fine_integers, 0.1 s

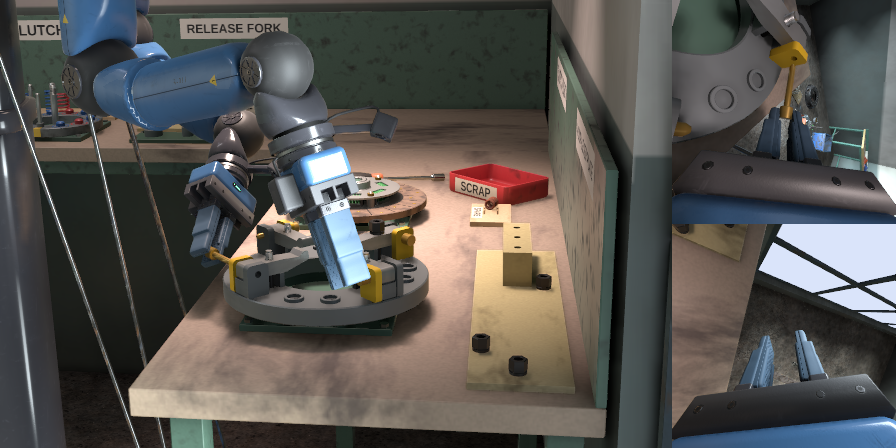R 336 -520 159, 27 -32 -91, 22 -90 39, 30. L 184 -162 79, -23 -80 -55, -57 -34 74, 14. Base. Camera 228 -1557 511, 9 96 -28, 99 -10 -2
33551,-52046,15864,27274,3752,3248,3014,18392,-16201,7867,20035,-7946,1127,1408,0,0,0

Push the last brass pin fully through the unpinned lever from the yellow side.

33582,-52065,15846,27278,3754,3237,3014,18556,-16501,7841,20037,-7949,1121,6,-2,-4,-1
